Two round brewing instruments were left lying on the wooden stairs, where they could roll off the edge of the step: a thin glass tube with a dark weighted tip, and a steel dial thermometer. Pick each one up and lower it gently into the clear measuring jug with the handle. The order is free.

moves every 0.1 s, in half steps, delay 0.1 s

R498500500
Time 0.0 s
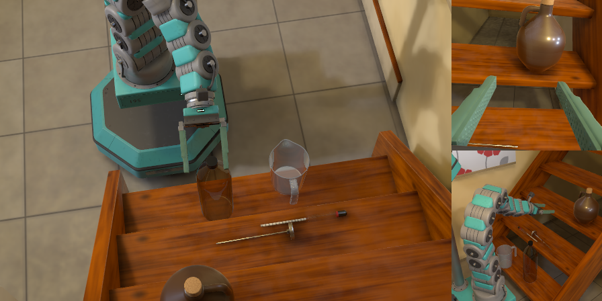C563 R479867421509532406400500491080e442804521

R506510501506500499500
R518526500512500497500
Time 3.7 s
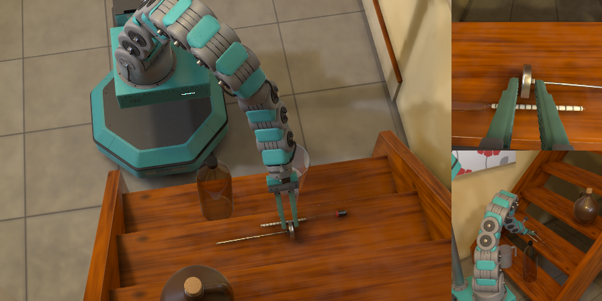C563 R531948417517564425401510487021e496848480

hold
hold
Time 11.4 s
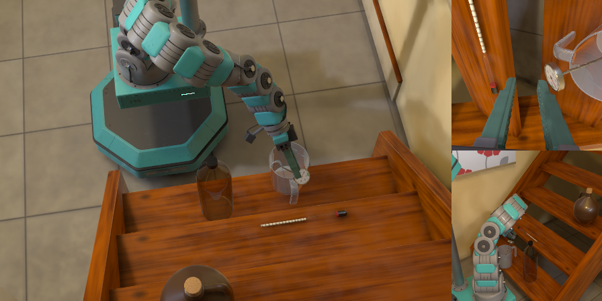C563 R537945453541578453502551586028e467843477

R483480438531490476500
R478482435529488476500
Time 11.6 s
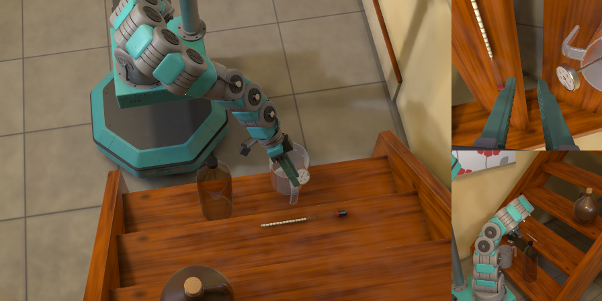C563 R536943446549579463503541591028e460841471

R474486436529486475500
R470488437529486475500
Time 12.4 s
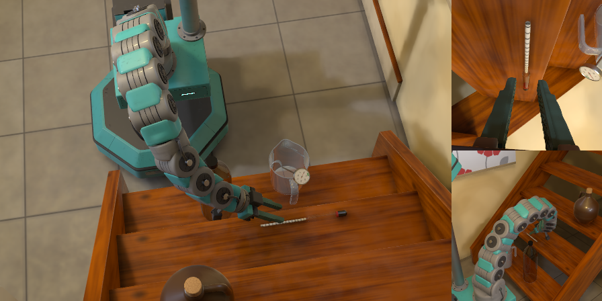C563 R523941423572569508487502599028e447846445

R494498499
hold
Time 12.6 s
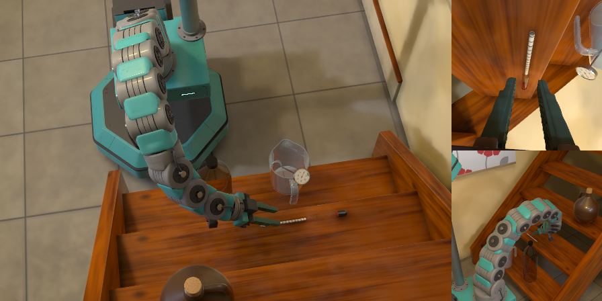C563 R522942422573567511485500599028e446847445

hold
R504516501
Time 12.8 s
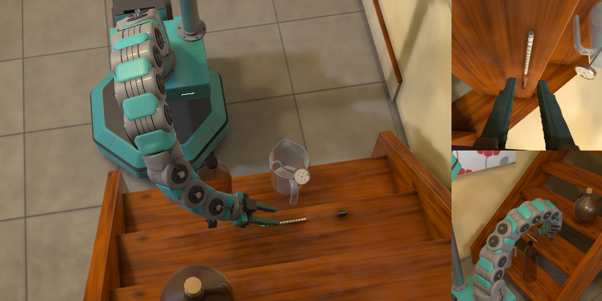C563 R522942422574567511485500599028e446847444

R511534502500500500497
R515542503e508540484
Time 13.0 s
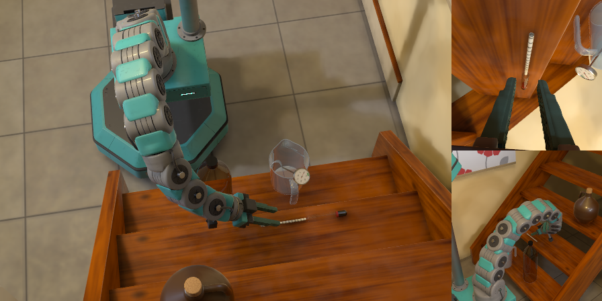C563 R522944422574567511485500599028e448850443

R515542505
R513532503
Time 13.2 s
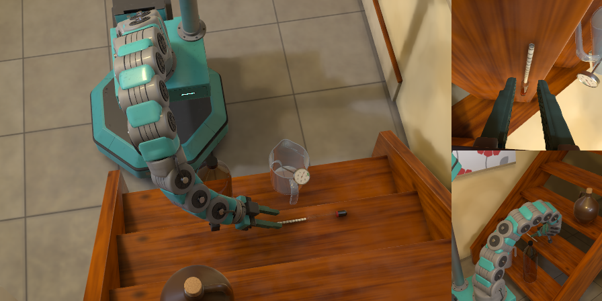C563 R524950422573567512484500599027e449855442

R509520502500500500497
R504510501
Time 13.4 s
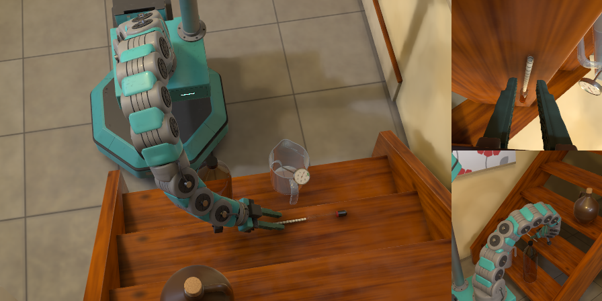C563 R526953422574567512485500599022e450857441

R502502500500500500497
R500498500
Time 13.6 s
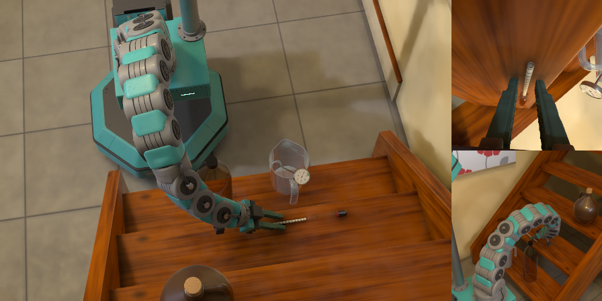C563 R526954422573567512484499599018e450857441

R499498502500500500497
hold
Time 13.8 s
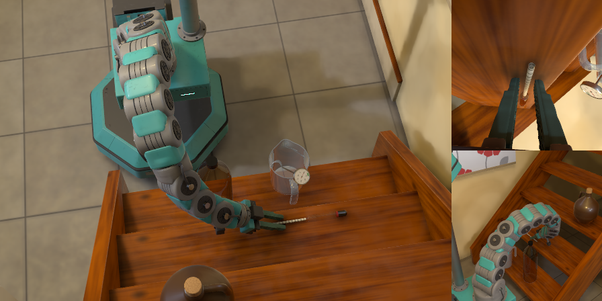C563 R526954422573567512484499599015e450857441

R498498500500500498497
hold
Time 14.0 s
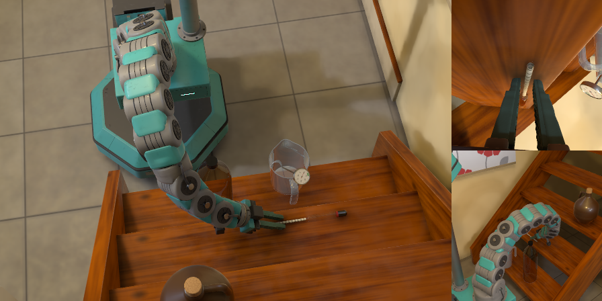C563 R526954423574567512484499599012e450858441

R500498500500500500497
hold
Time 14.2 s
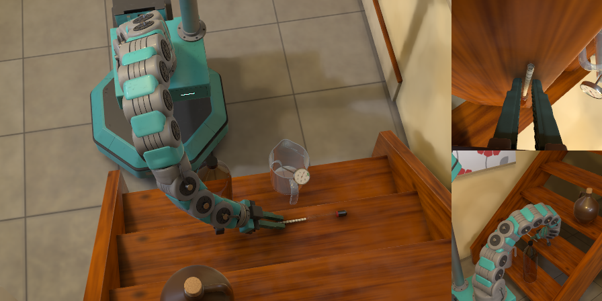C563 R526954423574566512484500599009e450858441

R500498502500500500497
hold
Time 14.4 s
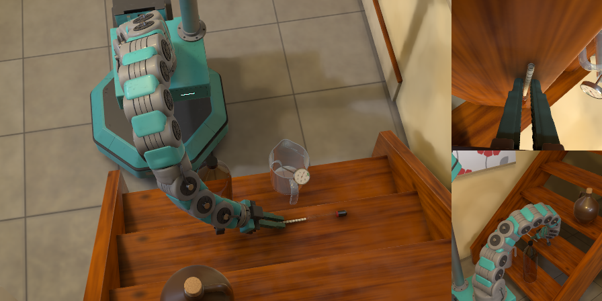C563 R526954423574567512484499599005e450858441

R498498500
hold
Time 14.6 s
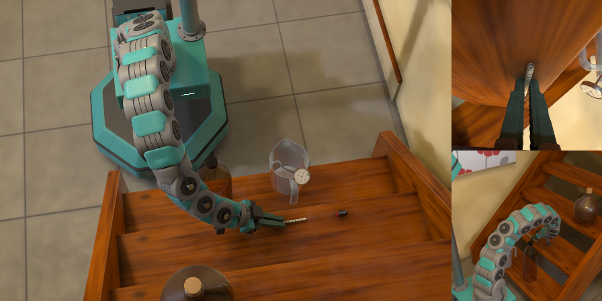C563 R526954423574567512484499599005e450858441

R498498500500500500497
hold
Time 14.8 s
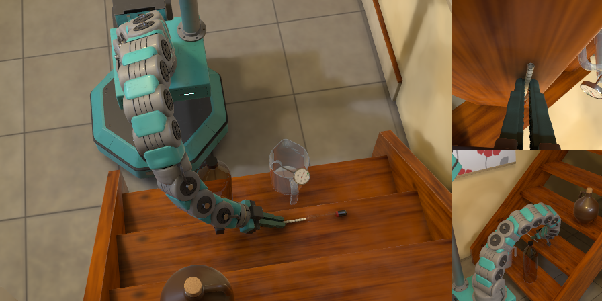C563 R526954423574566512484499599005e450858441

hold
R500476500498500500507
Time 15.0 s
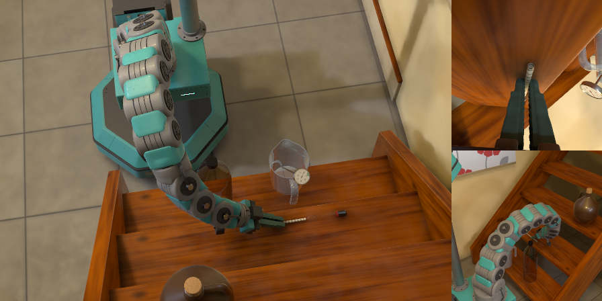C563 R526954423574567512484499599004e450858441

R500454500
R499444502
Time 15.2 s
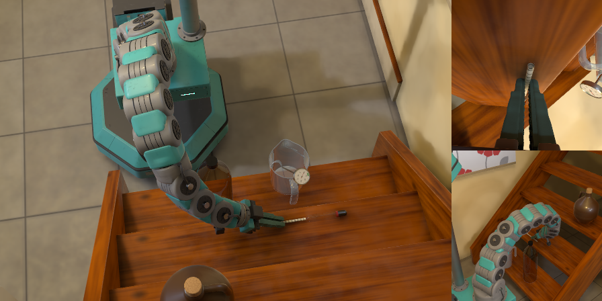C563 R526951422573567511485500599004e450853442

R499450502
R500470502
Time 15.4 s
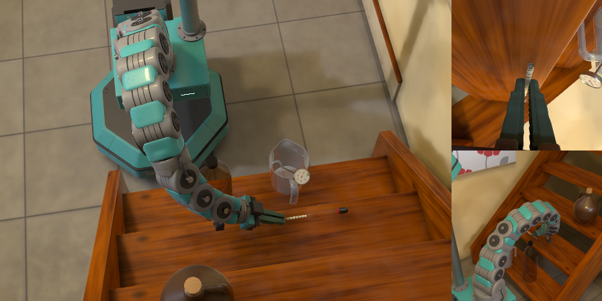C563 R526945423573567511485501599005e450849444

R500490500
hold
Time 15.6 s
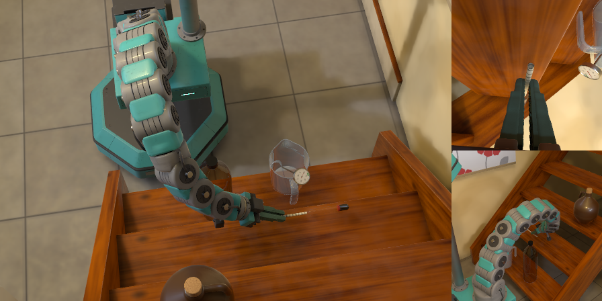C563 R526943423573567512484500599005e450848445

hold
hold
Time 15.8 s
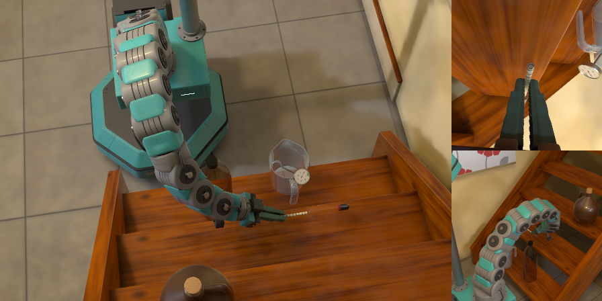C563 R526943423573567512484500599005e450848444

hold
R493496504493496498500
R487494507486490495500
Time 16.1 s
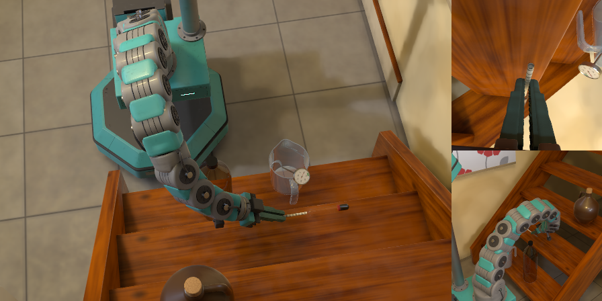C563 R526943423574567511483502599005e449848445

R485490506480482494500
R486488501474478496500
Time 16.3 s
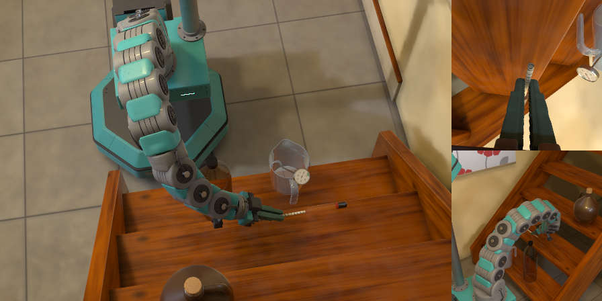C563 R524942423574566511479507598005e446848445

R486488501470478495500
R486486501470478495500
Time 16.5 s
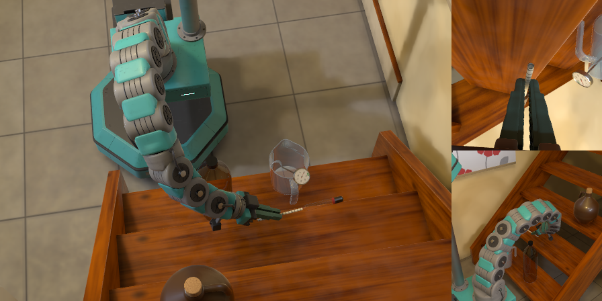C563 R522941424575566510469521593005e444848446

R488482501470478497500
R488482503471478499500
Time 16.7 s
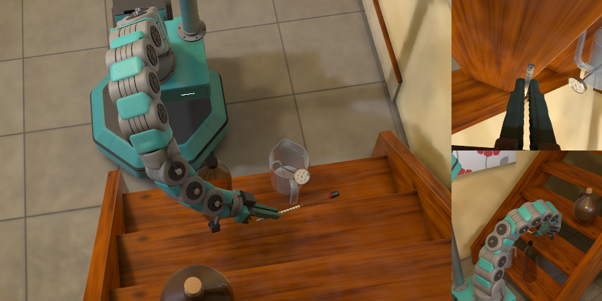C563 R521940424575565509464530588005e442846447

R489482505470480497500e490486511
R489482507468480497500e491484513
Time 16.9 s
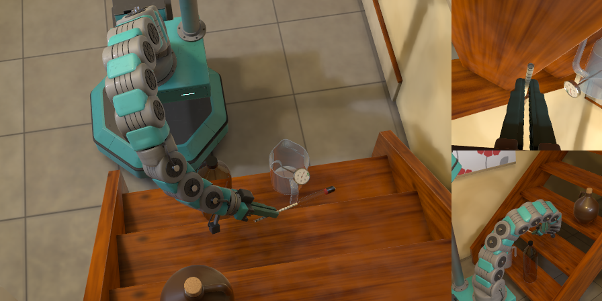C563 R520938424575566508457540581005e440845448

R490480511471478501500e489482515
R491478514471478501500e494478518
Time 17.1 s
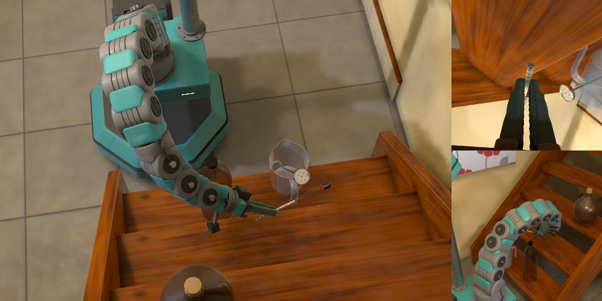C563 R519936425575566506451550572005e439842450

R491476514469478501500e496476519
R492476516471478501500e493478520
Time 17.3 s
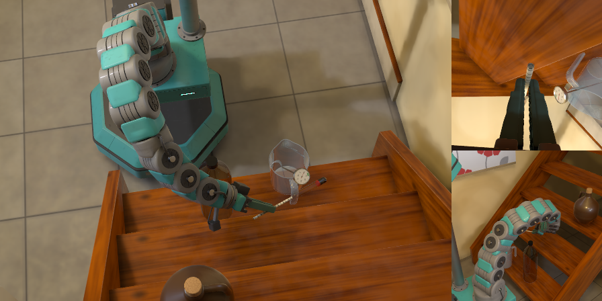C563 R518934426575567504445557561005e438839452

R492478518471478501500e493478522
R491478521470478503500e498474525
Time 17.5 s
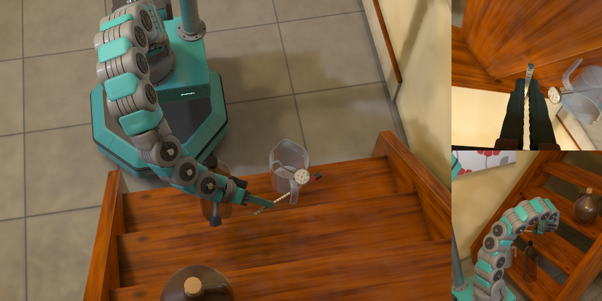C563 R517931428574567503441563549005e437837455

R493476524470478505500e499472529
R494476526472478505500e496474528
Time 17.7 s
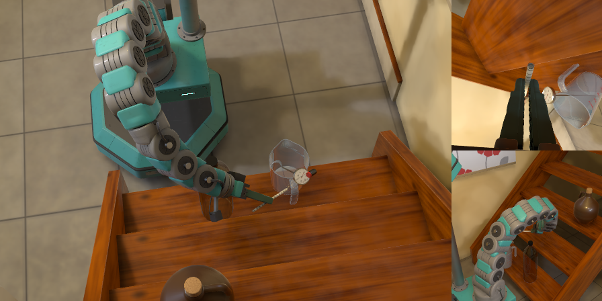C563 R516929430573568501436568536005e436834459

R496480528472478505500e501474529
R494482528472478505500e504474532
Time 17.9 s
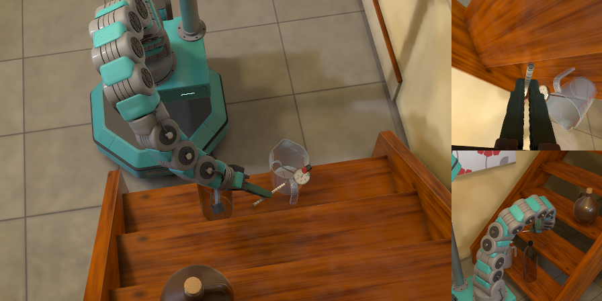C563 R516927433572570499432570523005e436831462

R495482532473476507500e502476533
R498482535473476507500e504476532
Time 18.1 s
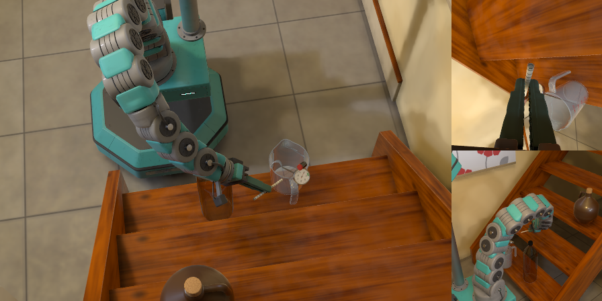C563 R515925437571571497430571509005e436828466

R500486535473476507500e510476533
R500488535473476508500
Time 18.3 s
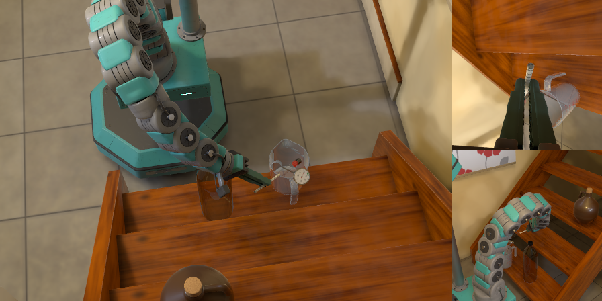C563 R515923441569572496428569494005e436826470

R501492539473476508500
R502496541475476508500e512484532
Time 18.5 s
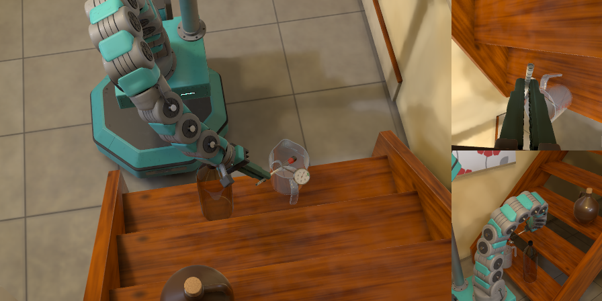C563 R515922444567574494427565480005e436824473

R503498538476476510500e518484531
R503500538476476512500
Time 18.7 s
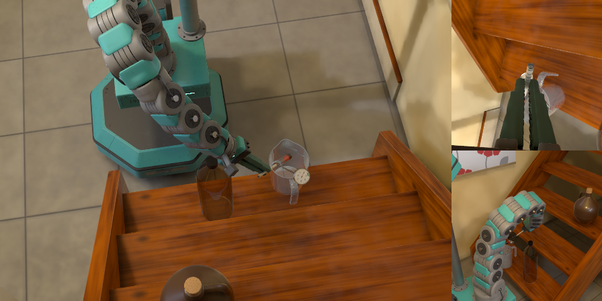C563 R516922449566575493427560467005e438822477

R502502534481480509500
R502504526487484505500
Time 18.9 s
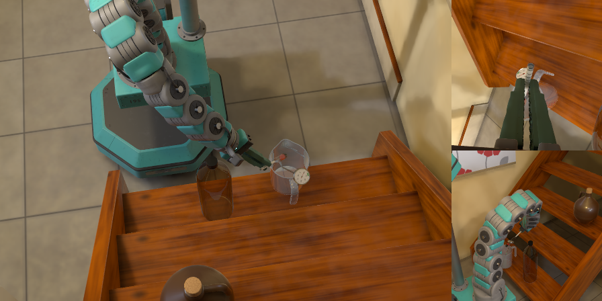C563 R516923453563577492429554455005e439821480

R501502512493490504500
hold
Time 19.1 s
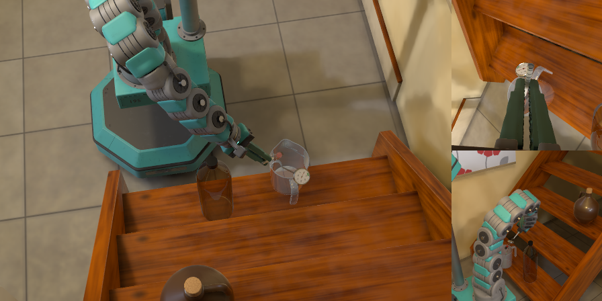C563 R516923455562578492430551450005e440821481

hold
hold
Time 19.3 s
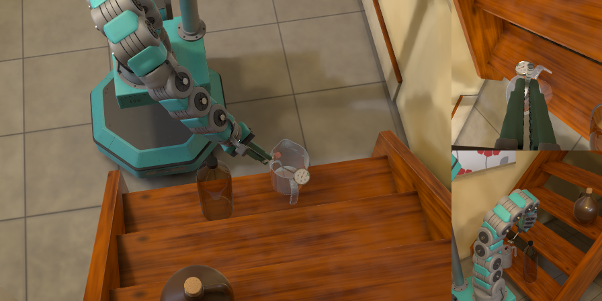C563 R516923456562578492430550449005e440821481

R507518502499500504500
R518540508498500511500
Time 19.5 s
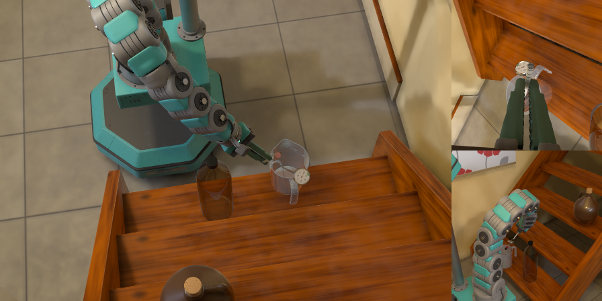C563 R516924455562578492430550449005e442821480

R526562512499498515500
R528576516500498516500
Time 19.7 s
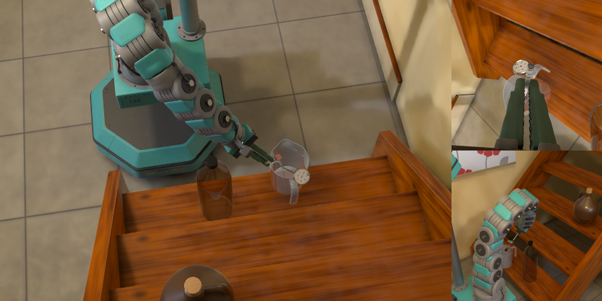C563 R519930456558581492428546448005e449824478

R527580518498498517500
R523578519496498517500
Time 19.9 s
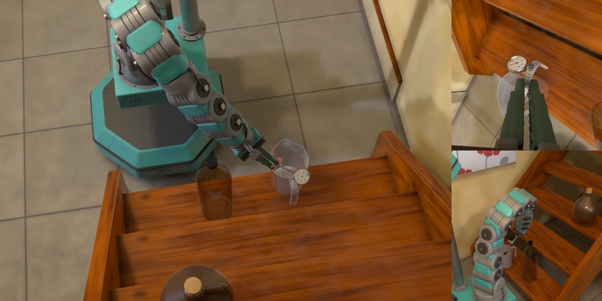C563 R522939458552585493426541447005e458829476

R521568518497498515500
R518558514498500511500
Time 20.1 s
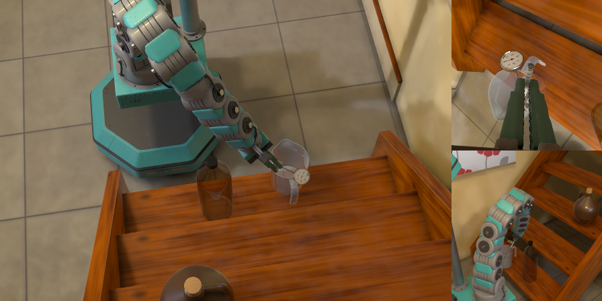C563 R525948460547588492424535446005e467833475

R513548511500500508500
R508536508499500506500
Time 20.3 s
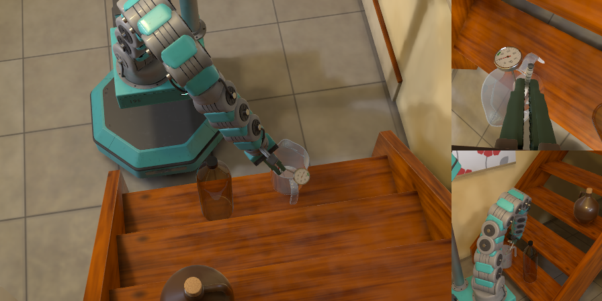C563 R527955461543590492422532446005e472837474

R503528505
R499522506
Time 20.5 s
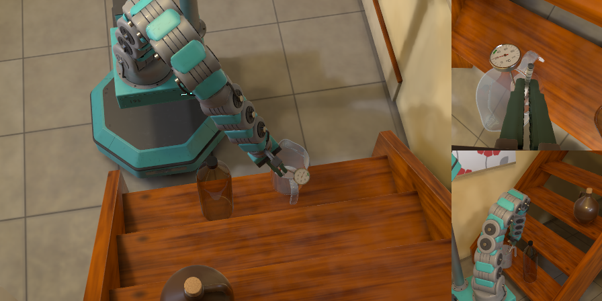C563 R528958462541591492422530446005e474840473

R499518502
R499516502
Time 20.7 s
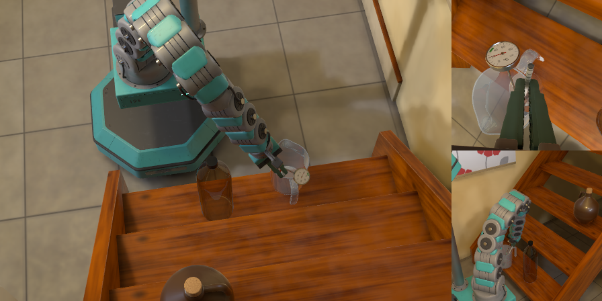C563 R528961462541591492422530446005e473842472

R499508502
hold
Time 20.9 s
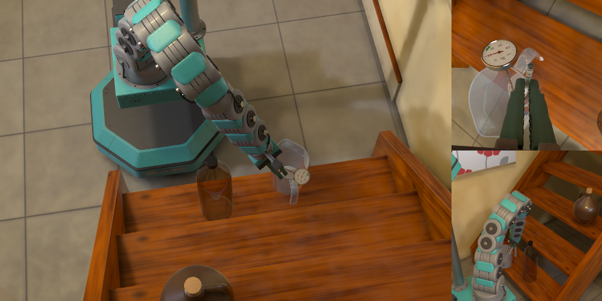C563 R528963463541591492422531446005e473844471

hold
R500498500
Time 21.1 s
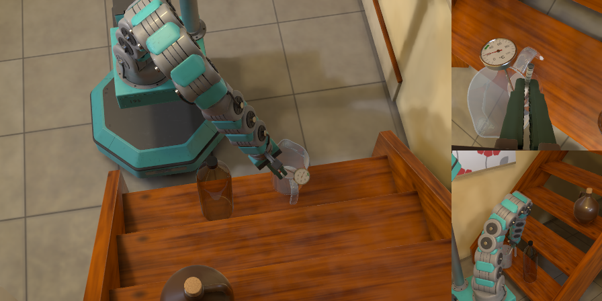C563 R528963463541591492422530446005e473844471

R500498500500500500523
hold
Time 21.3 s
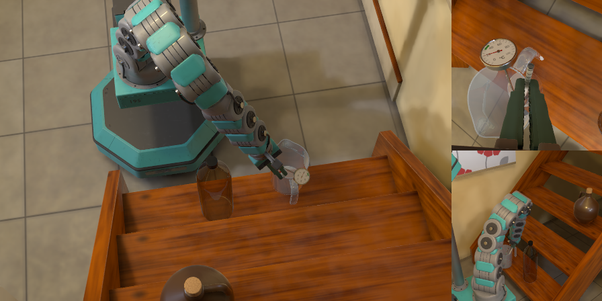C563 R528963462541591492422530446005e473844471

hold
hold
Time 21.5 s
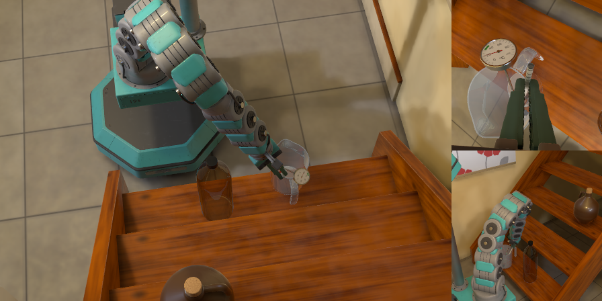C563 R528963462541591492422530446005e473844471

hold
hold
